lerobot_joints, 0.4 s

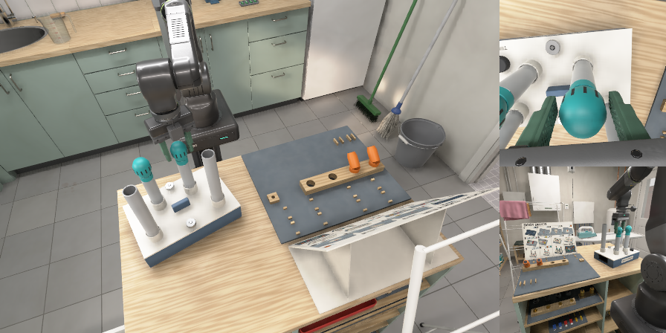R joints 8 19 88 0 73 -21, 473 -124 234, 0 0 -100, -22 98 0, 54. Torso joints 467. Base. Camera 1084 -108 800, -64 19 -74, 33 94 -5
{"j1.pos": 8.0, "j2.pos": 19.3, "j3.pos": 87.6, "j4.pos": -0.1, "j5.pos": 72.9, "j6.pos": -20.7, "grip.pos": 49, "t1.pos": 467.2, "forward.pos": 0.0, "left.pos": 0.0, "turn_left.pos": 0.0}

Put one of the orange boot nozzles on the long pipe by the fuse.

{"j1.pos": 6.5, "j2.pos": 16.4, "j3.pos": 81.4, "j4.pos": -0.2, "j5.pos": 82.0, "j6.pos": -19.2, "grip.pos": 49, "t1.pos": 467.2, "forward.pos": -0.1, "left.pos": -0.1, "turn_left.pos": 0.0}
